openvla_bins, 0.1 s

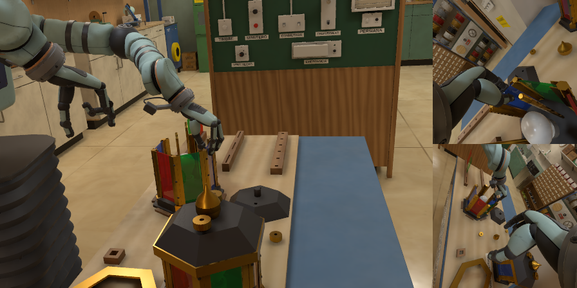R -213 -31 706, 8 93 35, 82 -26 51, 40, tips 13 3 104, 13 75 105, 5 37 62. L -17 15 957, 13 93 34, -95 2 32, 1, tips 13 -31 105, 17 -44 106, 4 -44 105. Base. Camera 491, -8 -93 -35

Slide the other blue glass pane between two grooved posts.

128 128 128 128 128 128 128 128 128 128 128 128 128 128 128 128 128 128 128 128 128 128 13 128 129 128 128 126 128 128 127 128 128 128 128
